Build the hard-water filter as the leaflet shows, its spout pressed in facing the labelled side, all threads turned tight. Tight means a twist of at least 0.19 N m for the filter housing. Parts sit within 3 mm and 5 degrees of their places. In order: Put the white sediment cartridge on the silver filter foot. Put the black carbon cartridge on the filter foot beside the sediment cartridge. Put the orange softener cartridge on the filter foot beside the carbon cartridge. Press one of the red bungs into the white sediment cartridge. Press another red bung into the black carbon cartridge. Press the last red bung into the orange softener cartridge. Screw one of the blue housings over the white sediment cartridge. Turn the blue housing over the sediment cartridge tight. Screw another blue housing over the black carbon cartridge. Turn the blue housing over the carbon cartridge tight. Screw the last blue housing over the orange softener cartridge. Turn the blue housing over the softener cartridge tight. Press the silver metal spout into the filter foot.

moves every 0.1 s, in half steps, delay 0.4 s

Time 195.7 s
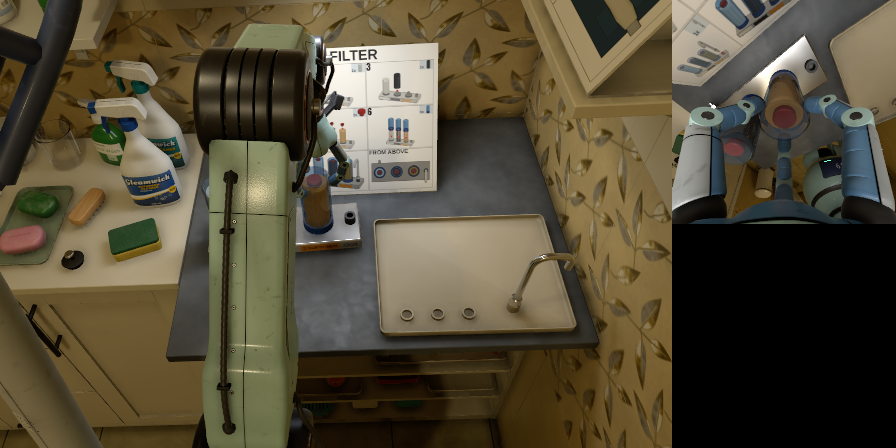C550 R485687435500600500538500407053t500465646i530517646m471517646e482584358

Rt500512497i486490495m513491495
Rt500501500i500500501m501500500
Rt500498500i502501500m498501500
R500498500500492500500t500496500i503502500m497502500
R501488502500450500500t500495500i505503500m494503500
R501480502498408501500t500495500i505502500
R500486500498390501500t500498500i503501500
R500494500500384500500
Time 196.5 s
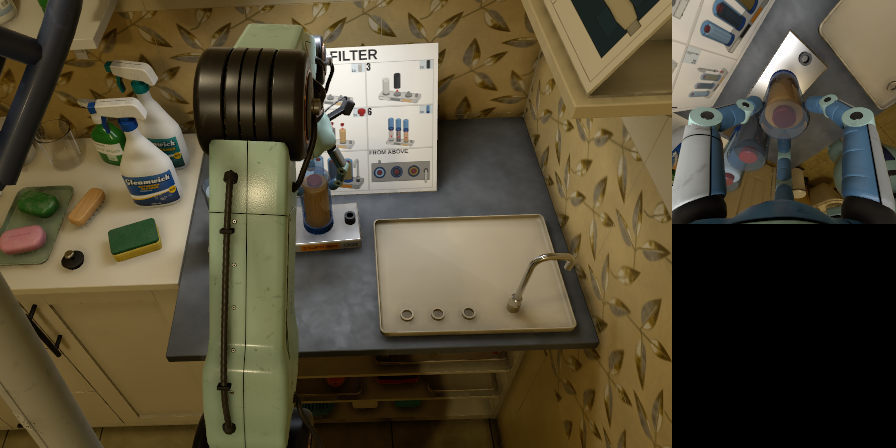C550 R485687435501600500521500402058t500463647i532519647m469518647e482584358

R500500500500382500500
R500500500500382500500
R500500500500386500500
R500500500498384501500
R500500500498384501500
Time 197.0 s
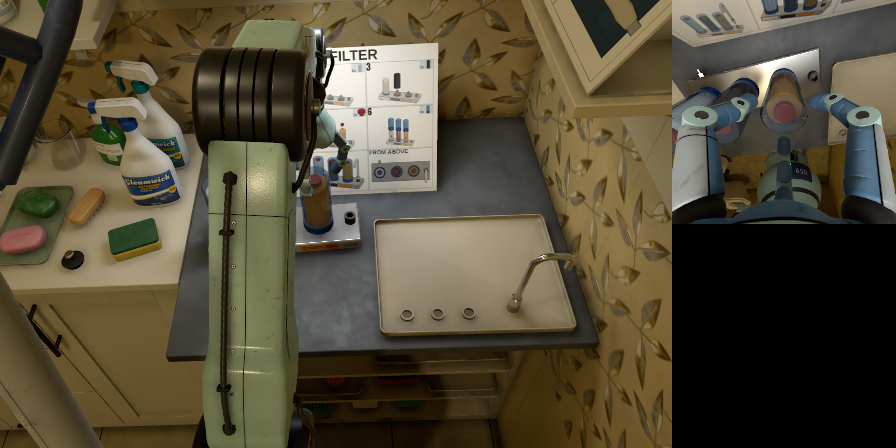C550 R485684435500600500584500446067t500458647i536521647m464521647e482583357

R500500500500384500500
R500500500500384500500
R500502500499386498500
R500512500500384500500
R500520500500392500500
